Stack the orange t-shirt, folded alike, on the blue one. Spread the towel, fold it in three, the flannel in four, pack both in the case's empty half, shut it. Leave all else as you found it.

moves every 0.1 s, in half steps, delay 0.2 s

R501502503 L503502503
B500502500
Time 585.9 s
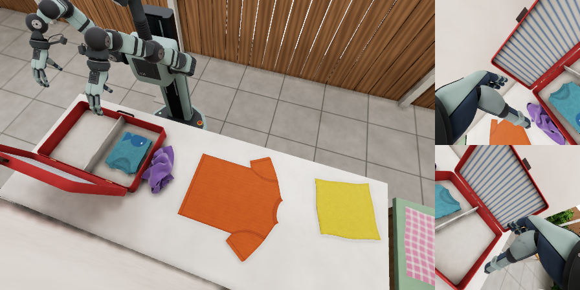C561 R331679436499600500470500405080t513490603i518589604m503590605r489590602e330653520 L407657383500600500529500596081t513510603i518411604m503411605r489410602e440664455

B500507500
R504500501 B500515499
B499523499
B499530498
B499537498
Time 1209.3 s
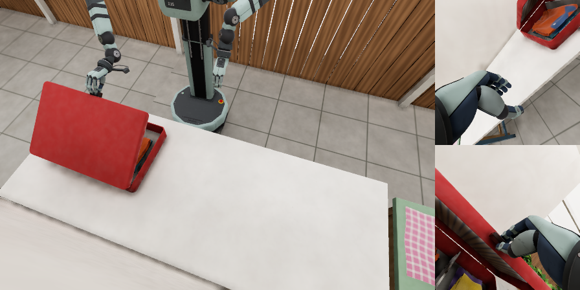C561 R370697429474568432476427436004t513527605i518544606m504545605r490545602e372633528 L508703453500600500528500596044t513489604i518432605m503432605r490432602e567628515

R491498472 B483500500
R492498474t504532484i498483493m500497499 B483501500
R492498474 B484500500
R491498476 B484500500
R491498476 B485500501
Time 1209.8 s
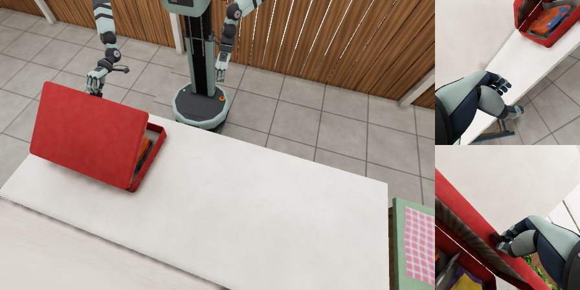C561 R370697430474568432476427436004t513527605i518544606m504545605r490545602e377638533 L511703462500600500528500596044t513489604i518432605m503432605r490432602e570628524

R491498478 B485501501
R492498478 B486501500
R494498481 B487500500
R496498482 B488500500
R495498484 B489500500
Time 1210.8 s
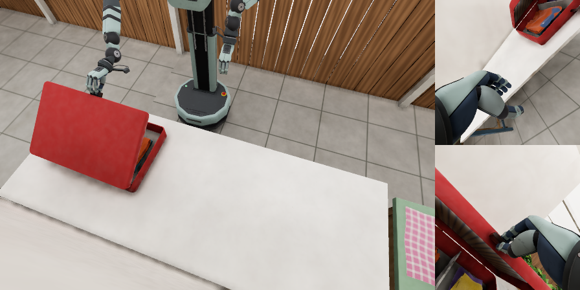C561 R371697430474568431476427436004t513527605i517544606m504545605r490545602e387648541 L515703475500600500527500596044t513489604i518432605m503432605r490432602e574628536

R497498495 B495501500
R499498497 B496500500
R500498500 B497500500
R499498502
hold
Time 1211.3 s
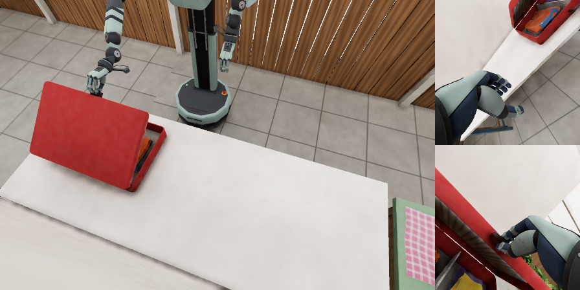C561 R371697430474568431476427436004t513527605i517544606m504545605r490545602e389650542 L516703477500600500527500596044t513489604i518432605m503432605r490432602e574628538

hold
R501500504
L499502504
R501498504 L499506504
Re500502500 L501510503e498508499
L501514503e498514499
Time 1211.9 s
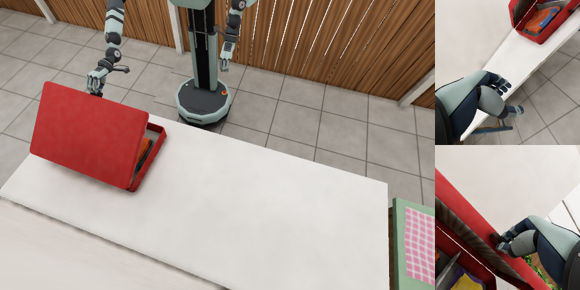C561 R371697430474568431476427436004t513527605i517544606m504545605r490545602e389651542 L516703477500600500527500596044t513489604i518432605m503432605r490432602e574628538

Re497506501 L501516503e498518499
Re497506501 L499520504e498520499
Re499506504 L499524504e498524499
Re499506504 L499528504e499526497
Re499508504 L501530503e499528497
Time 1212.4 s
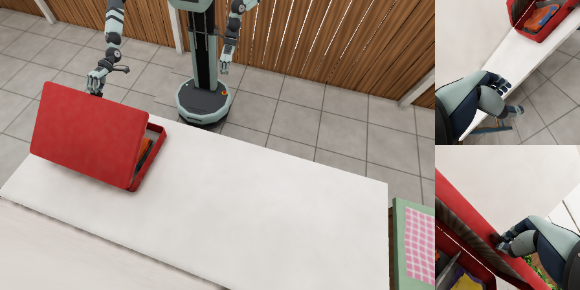C561 R371697430474568431476427436004t513527605i517544606m504545605r490545602e389652543 L516708477500600500527500596044t513489604i518432605m503432605r490432602e574633539

Re499510504 L501536503e498532499
Re498512506 L501538503e498536499
Re498514506 L499538502e498538499
R501496503e500516506 L499540502e499540497
Re500516506 L499542504e499542497
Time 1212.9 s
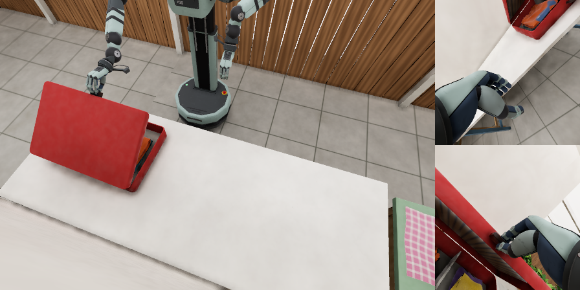C561 R371697430474568431476427436004t513527605i517544606m504545605r490545602e388655544 L516717477500600500527500596044t513489604i518432605m503432605r490432602e574642539

Ri499484493e500516506 L501544504e499540497
Re502516507 L501548503e499540497
Re503518505 L501548503e497540497
Re502520507 L501550503e497542497
Re502520507 L499546504e499542497
